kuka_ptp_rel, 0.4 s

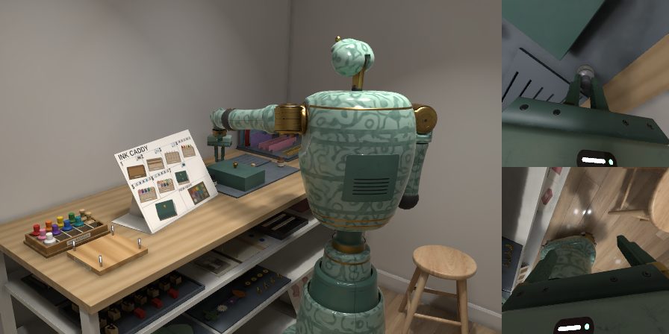R joints 1 -1 -4 101 38 -117 43, 351 -216 691, 0 0 -100, 0 -100 0, 110. L joints 83 41 -84 39 115 -95 11, 593 466 895, 0 0 -100, 26 97 0, 17. Torso joints 336. Base. Camera -1493 544 1573, 94 -10 -32, -10 -99 2

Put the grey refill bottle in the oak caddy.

R: PTP_REL {A1 -0.05, A2 0.05, A3 -0.04, A4 -0.04, A5 -0.03, A6 0.14, A7 -0.03}
L: PTP_REL {A1 3.31, A2 2.67, A3 -2.26, A4 4.14, A5 2.64, A6 -2.72, A7 2.75}
L: GRIP(0.4)
